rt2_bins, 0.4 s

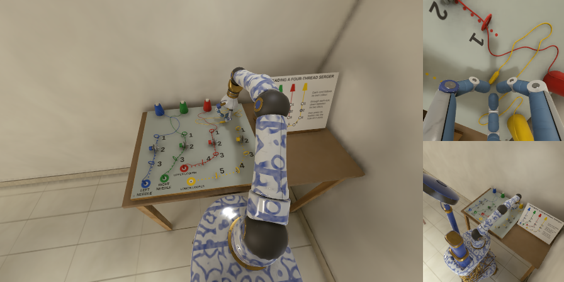R 658 -6 823, -1 20 -98, 99 13 2, 13, tips 0 -15 132, 12 7 132, -13 8 132. Base. Head -6 51. Camera 15 142 1426, 62 -7 -78, -11 -99 0

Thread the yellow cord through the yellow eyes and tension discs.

0 128 120 123 116 134 75 237 128 129 128 128 128 129 128 128 128 128 128 128 128 128
